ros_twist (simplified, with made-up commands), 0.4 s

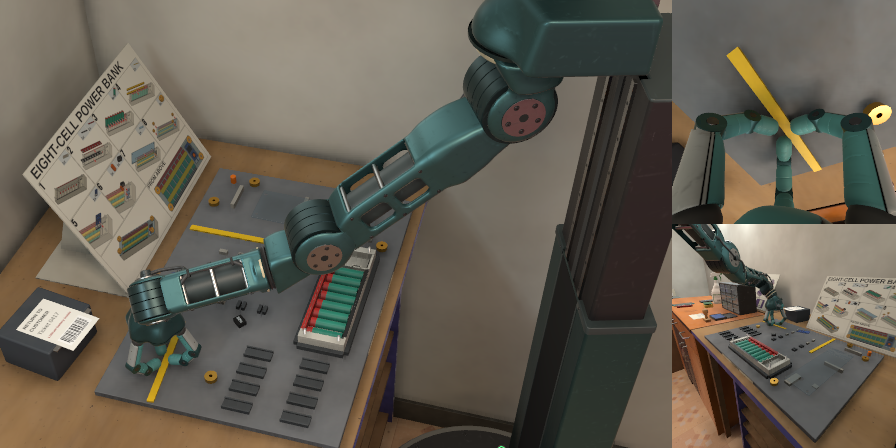R 612 30 9, 0 0 -100, -30 95 0, 16, tips 0 -16 135, 15 9 135, -14 8 135. Base. Camera 345 1035 1267, -2 -73 -68, -100 3 0

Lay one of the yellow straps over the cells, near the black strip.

twist: {linear: {x: 0.000, y: 0.000, z: 0.023}, angular: {x: 0.00, y: 0.00, z: 0.00}}
gripper: {position: 0.001}
thumb: {thumb_x: 0.000, thumb_y: 0.000, thumb_z: 0.000}
index: {index_x: 0.000, index_y: 0.000, index_z: 0.000}
middle: {middle_x: 0.000, middle_y: 0.000, middle_z: 0.000}
cmd_vel: {linear: {x: 0.000, y: 0.000}, angular: {z: 0.000}}
